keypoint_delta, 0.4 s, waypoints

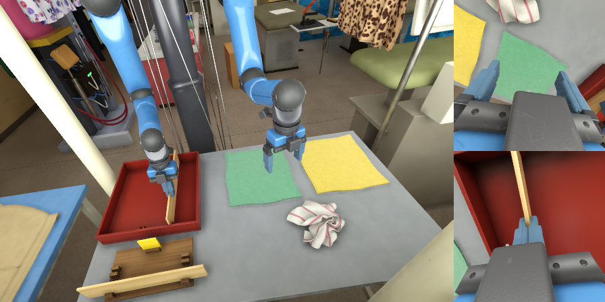R -284 629 506, 2 98 -20, -100 0 -10, 5. L 116 486 478, 0 100 0, -92 0 -39, 94. Base. Camera 708, -8 66 75, 99 12 0

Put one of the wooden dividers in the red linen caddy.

R500510499496499500506499501 L500500499 B500500500
